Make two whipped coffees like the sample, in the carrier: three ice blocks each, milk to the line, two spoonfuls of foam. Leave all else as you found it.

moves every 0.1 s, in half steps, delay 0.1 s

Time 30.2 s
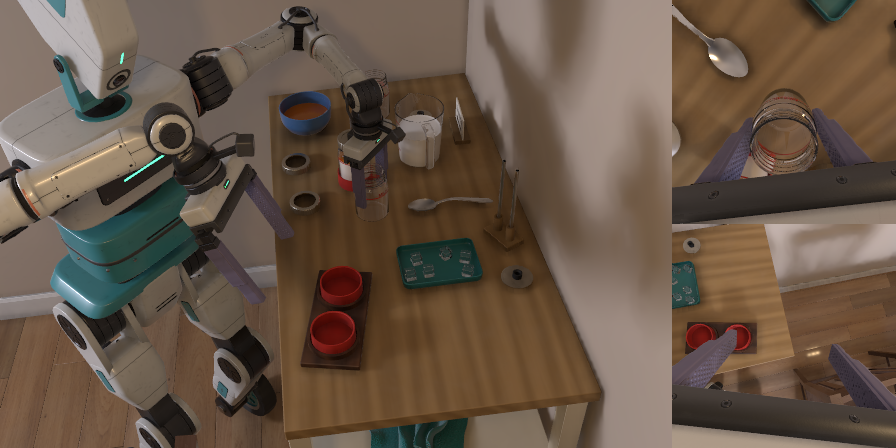C543 R458700449541591489474500404128e362655429 L497777578500600501443501418078e461703643

L500462496
L493456475
L487456451
L482466438
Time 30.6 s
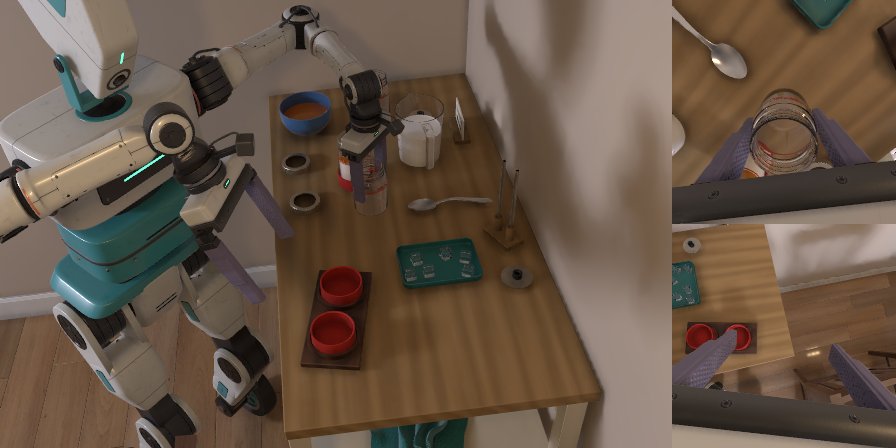C543 R458700449541591489474500404128e362655429 L496770574500600501443501418078e462702643

L479476428
L475480414
L472480402
L469480397e559446411
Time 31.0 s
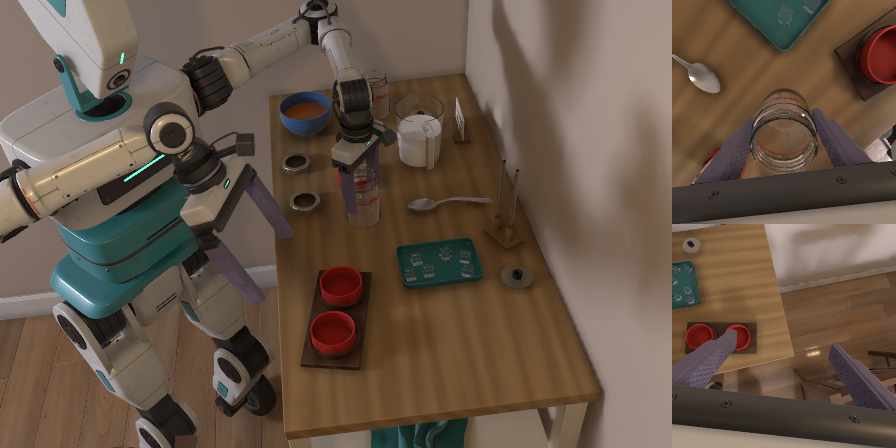C543 R458700449541591489474500404128e362654429 L491764557501600501443501418078e474694632

L469480397e551444406
L471480396e542448401
L471482396
L471486396
